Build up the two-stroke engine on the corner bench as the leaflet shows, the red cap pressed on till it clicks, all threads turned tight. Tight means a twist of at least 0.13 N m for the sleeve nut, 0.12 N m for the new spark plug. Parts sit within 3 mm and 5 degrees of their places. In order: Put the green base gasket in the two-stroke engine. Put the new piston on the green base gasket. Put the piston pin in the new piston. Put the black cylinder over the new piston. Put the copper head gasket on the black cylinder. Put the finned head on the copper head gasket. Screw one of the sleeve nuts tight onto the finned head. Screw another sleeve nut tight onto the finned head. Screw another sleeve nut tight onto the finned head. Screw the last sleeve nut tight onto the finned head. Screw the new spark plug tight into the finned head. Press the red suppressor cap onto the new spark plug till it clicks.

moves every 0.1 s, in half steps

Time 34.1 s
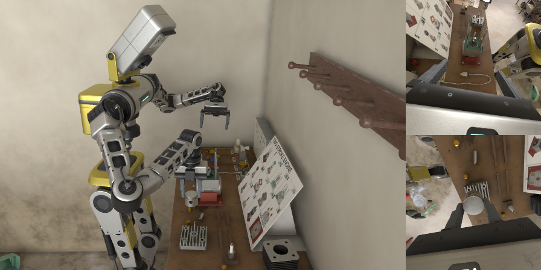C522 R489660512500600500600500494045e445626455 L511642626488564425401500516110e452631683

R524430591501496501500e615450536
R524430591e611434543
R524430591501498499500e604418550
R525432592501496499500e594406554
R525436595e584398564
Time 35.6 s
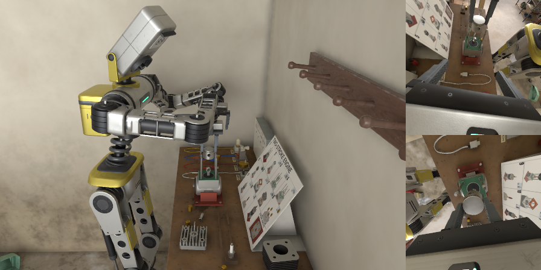C522 R505651576500600499600500501045e492596506 L511642626488564425401500516110e452631683

R501560499
R500544500
R499528499
hold
hold
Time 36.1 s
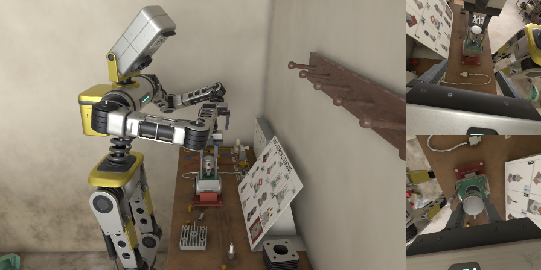C522 R505659576500600500600500501045e492602505 L511642626488564424401500516110e452631683

hold
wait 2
R500500500501500499500
R499502501
R499506501501500499500
R500510500
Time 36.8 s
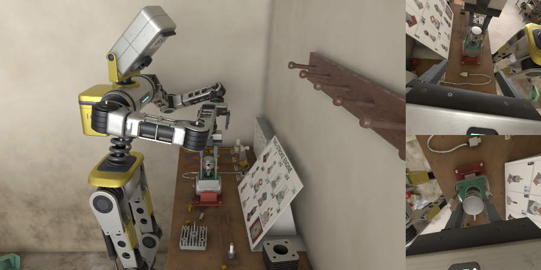C522 R505660576501600501600499501045e492602505 L511642626488564424401500516110e452631683

R500510500
R500510500
R500510500
R500510500
R500510500
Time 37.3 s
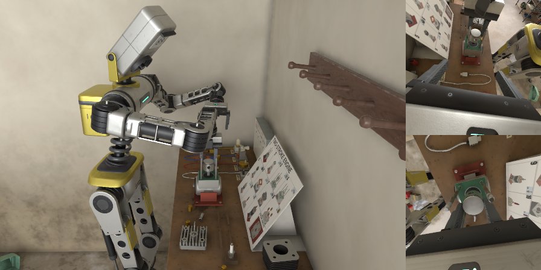C522 R505663576501600501600499501045e491604505 L511642626488564424401500516110e452631683

R500510500
R500510500
R500510500
R500510500
R500510500
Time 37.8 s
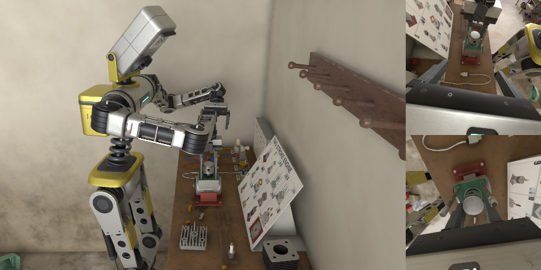C522 R505666576501600501600499501045e491605505 L511642626488564424401500516110e452631683

R500510500
R500510500
R499508501
hold
R500500500
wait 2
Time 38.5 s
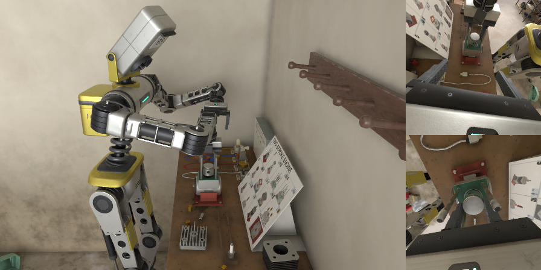C522 R504668576501600501600499501045e491606505 L511642626488564424401500516110e452631683

R500500500500500500516
hold
hold
hold
R500490500
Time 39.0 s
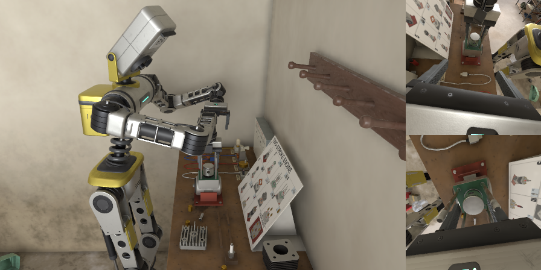C522 R504668576501600501600499501061e491606505 L511642626488564424401500516110e452631683

R500472500
R500450500
R500430500
R500420500
R500422500
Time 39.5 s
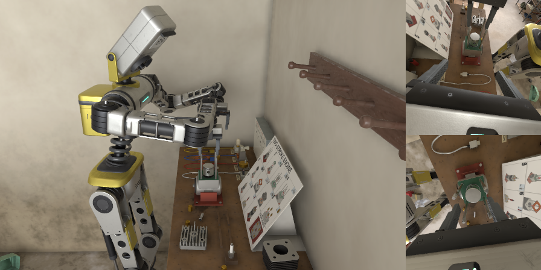C522 R505651576501600501600499501061e492599505 L511642626488564424401500516110e452631683

R500434500
R500452500
R500472500
R500488500
hold
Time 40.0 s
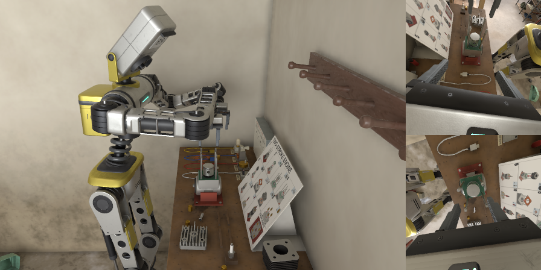C522 R504642576501600501600499501061e493593505 L511642626488564424401500516110e452631683

hold
hold
R497498483504502499494
R492496463509504497481
R488492439513506499500
R484492421517508497488
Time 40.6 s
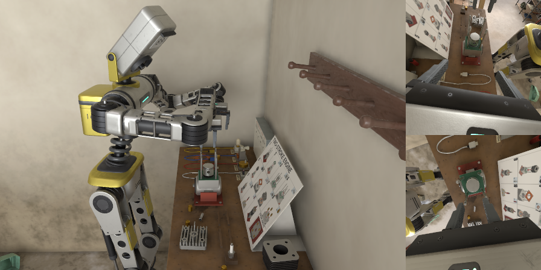C522 R503641569502600506600498498042e490594494 L511642626488564424401500516110e452631683

R482504409518510496500
R480522408521510496496
R483546416524510496500
R486566428523510498500
R487580440521510499500
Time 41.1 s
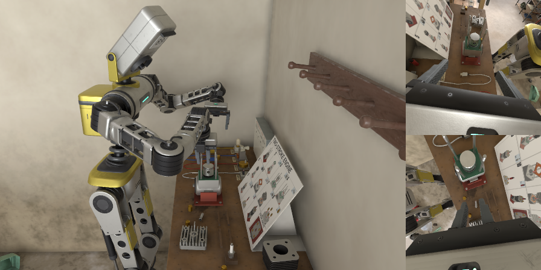C522 R499650545507596527599496488027e471603463 L511642626488564424401500516110e452631683

R490588449520510498500
R491592450520510498500
R490590452521508499500
R491588453521508499500
R492584455518508499500
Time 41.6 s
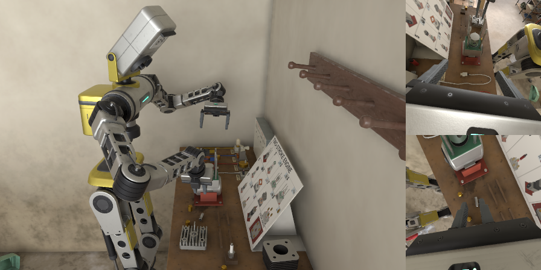C522 R496674532512589545598498479027e448613450 L511642626488564424401500516110e452631683

R492572460516508499500
R495558469513506499500
R496542479510504499500
R496528484507504499500
R497514491503502500500
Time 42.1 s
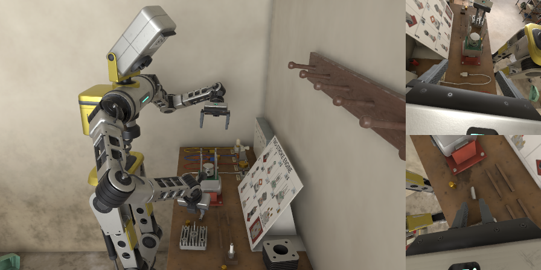C522 R495689524515583554596500473027e439616447 L511642626488564424401500516110e452631683

hold
hold
hold
hold
R505514511e514506509
R509532524e524518516
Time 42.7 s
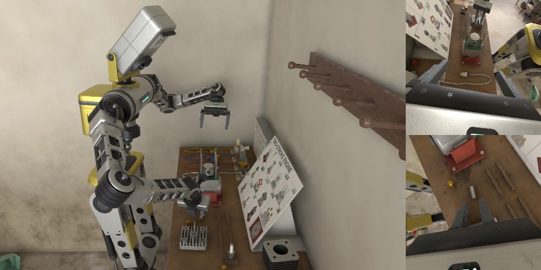C522 R495691525515583554596500473027e440616448 L511642626488564424401500516110e452631683

R509542527
R508542526
R507532521
R504522516
R501510507
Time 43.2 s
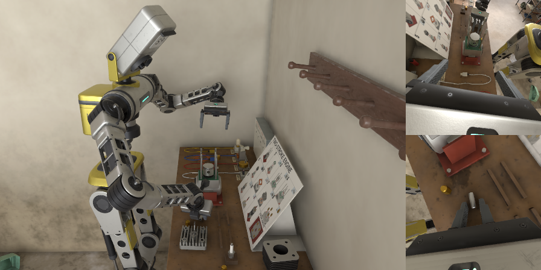C522 R497700531515583554596500473027e445623453 L511642626488564424401500516110e452631683

hold
R500500500
hold
R500500500500500500473
hold
hold
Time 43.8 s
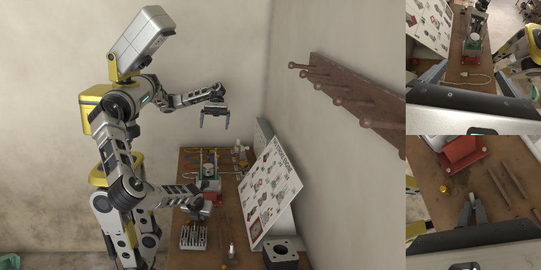C522 R497700531515583554596500473011e445623453 L511642626488564424401500516110e452631683

hold
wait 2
R500496500
R500482500
R501462501
R503438506500494500500
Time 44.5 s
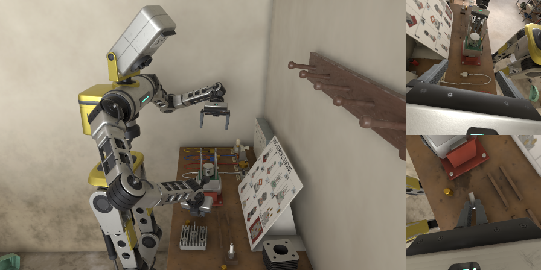C522 R497695531515583554596500474011e445621452 L511642626488564424401500516110e452631683

R505420511500490500500
R508406520500484500500
R511402528500480500500
R520412544500476500500
R527430560501474501500e570484532
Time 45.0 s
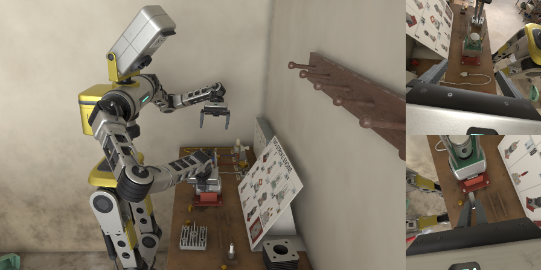C522 R501670540505583556600500492011e452614452 L511642626488564424401500516110e452631683

R527468571501478501500
R524502574500486500500
R514514567500494500500
R506508555501498499500
R501506544
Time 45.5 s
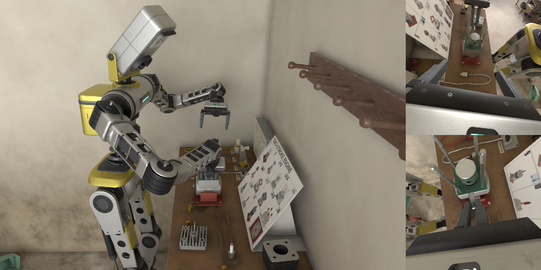C522 R505669558499583556600500501011e467617465 L511642626488564424401500516110e452631683

R499504531500500500500
R500502517
hold
hold
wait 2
R501500501
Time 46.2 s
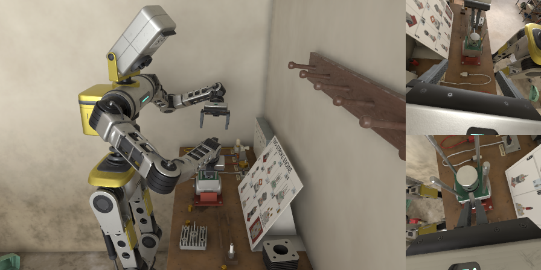C522 R505670561499583556600500501011e469618468 L511642626488564424401500516110e452631683

R501500504500502500500
R500500506500504500500
R498500507500504500500
R500500508500504500500
R501500510
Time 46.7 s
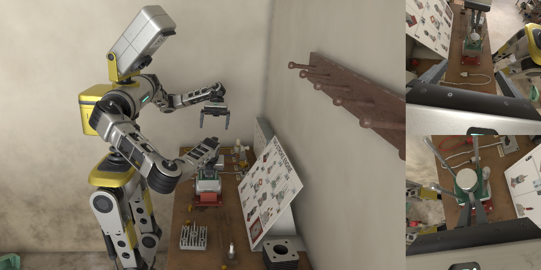C522 R505670563501583556600500498011e470618469 L511642626488564424401500516110e452631683

R500500511
R498500510
R500500508
R500500511
R500500511
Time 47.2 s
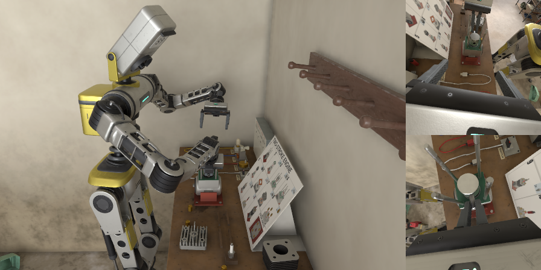C522 R505670566501583556600500498011e471619471 L511642626488564424401500516110e452631683

R501500510
R501500510
R500500511
R500500508
hold
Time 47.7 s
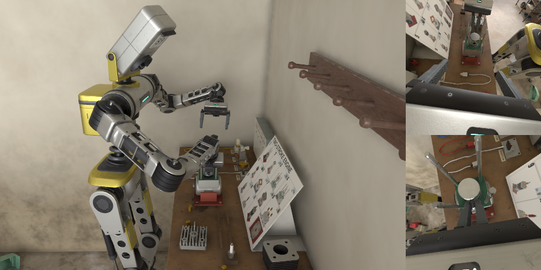C522 R505670568501583556600500498011e473619473 L511642626488564424401500516110e452631683

hold
R500500500500500500510
R500500500500500500509
hold
hold
R499500499
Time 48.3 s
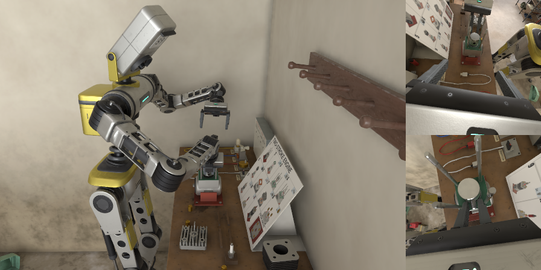C522 R505670568501583556600500498020e473619473 L511642626488564424401500516110e452631683

R499500487503500500500
R500502477506500500500
R500504477511498500500
R500508483518496499497
R499510487521496499500
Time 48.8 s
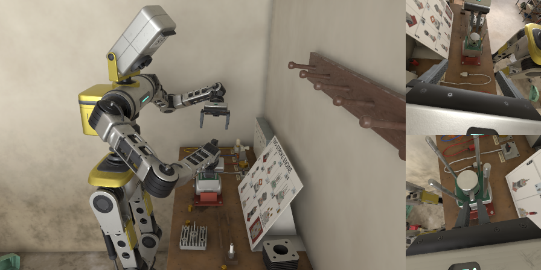C522 R505671563500576565600500500017e468621468 L511642626488564424401500516110e452631683

R497506491520496500493
R492504494513498499500
R486502500507498499500
R487500501
hold
